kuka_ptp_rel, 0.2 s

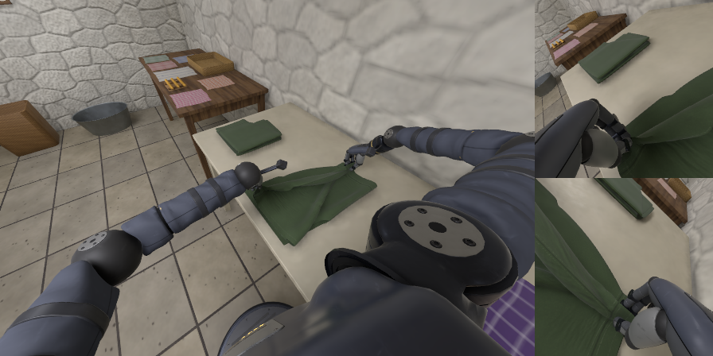R joints 73 99 -103 78 122 -35 -40, 360 -669 848, -10 0 -99, 99 1 -10, 0, tips 19 44 122, 21 60 126, 4 55 125, -13 51 122, -28 53 110. L joints 68 -15 -90 70 36 -66 78, 488 -270 869, -7 -19 -98, -95 32 0, 0, tips 16 -48 121, 17 -59 126, 4 -52 125, -13 -49 122, -27 -51 109. Torso joints 693. Base. Head -35 48. Camera 115 -46 1402, 55 -38 -74, -57 -82 0

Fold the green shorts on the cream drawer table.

R: PTP_REL {A1 -0.26, A2 -1.83, A3 -0.67, A4 -1.72, A5 0.76, A6 -0.30, A7 -0.60}
L: PTP_REL {A1 -0.66, A2 0.20, A3 -1.43, A4 -2.44, A5 0.35, A6 3.41, A7 -1.32}
